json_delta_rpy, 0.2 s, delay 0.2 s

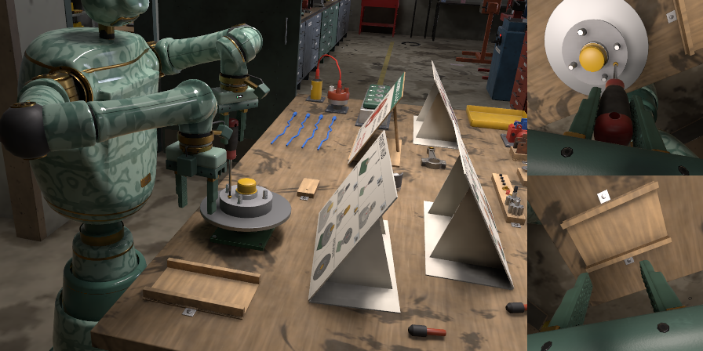R 428 -325 210, 1 0 -100, 99 -16 1, 56. L 422 -75 272, -3 2 -100, -62 -78 0, 33. Base. Camera 780 -1226 684, -22 90 -39, 97 25 4

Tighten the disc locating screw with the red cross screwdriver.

{"right": {"grip": 0.50}, "left": {"position": {"x": -1.5, "y": -0.6, "z": -0.1}, "rotation": {"roll": 0.0, "pitch": 0.1, "yaw": -23.7}, "grip": 0.21}}
